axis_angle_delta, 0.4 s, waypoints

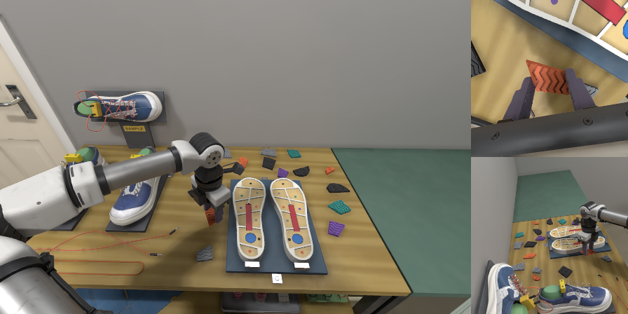R 621 -127 866, 0 0 -100, -95 -32 0, 44. Base. Camera 248 -34 1368, 72 -32 -62, -40 -91 0

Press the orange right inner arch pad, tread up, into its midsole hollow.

position: -0.3 -8.9 1.8; rotation: -0.02 0.01 -1.00 18.7; gripper: 3.5
base: 0.0 0.0 0.0
